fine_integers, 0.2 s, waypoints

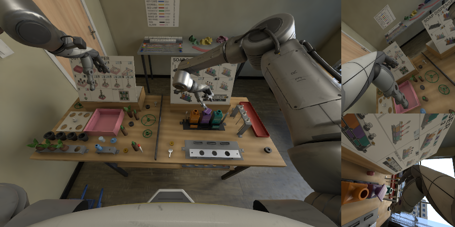R 617 -221 202, -45 -55 -71, 77 -63 0, 41, tips 12 12 134, 16 91 135, 7 47 80, -11 43 71. L 538 286 425, 0 0 -100, -100 0 0, 104, tips 9 10 133, 25 -112 135, 6 -113 135, -11 -113 131. Base. Head 0 50. Camera 133 2 687, 64 0 -77, 0 -100 0
61700,-22111,20212,23806,11230,-9823,4126,1219,1151,13386,1644,9055,13542,663,4739,7984,-1081,4343,7125,53762,28645,42486,22197,-22193,-5,10370,877,990,13309,2492,-11247,13484,650,-11254,13532,-1138,-11318,13131,0,0,0,9,8736

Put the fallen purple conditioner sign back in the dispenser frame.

61692,-22115,18984,23833,11331,-9824,4237,1231,1029,13387,1645,9136,13542,664,4718,7969,-1081,4384,7156,53784,28624,42482,22197,-22194,-9,10370,877,990,13309,2492,-11247,13484,650,-11254,13532,-1138,-11318,13131,1,6,0,24,8732
